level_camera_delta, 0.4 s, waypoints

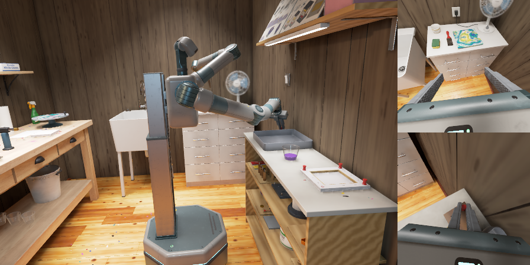R 604 460 1814, 37 80 47, 79 0 -62, 15. L 23 161 2220, 17 72 67, 98 -14 -10, 128. Base. Camera 1303, -1 25 97, 100 5 0

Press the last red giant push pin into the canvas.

R497450486501502500485 L500500500500500500500 B500500500
